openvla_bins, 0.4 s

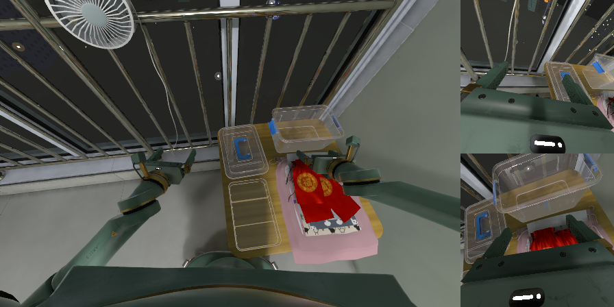R 317 0 571, -1 -34 94, 100 -1 1, 110. L -183 -3 525, 14 -61 78, 99 5 -13, 110. Base. Camera 1129, 0 -50 -87

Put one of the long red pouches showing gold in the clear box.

128 137 144 129 128 128 255 128 137 144 129 128 128 255 128 128 128
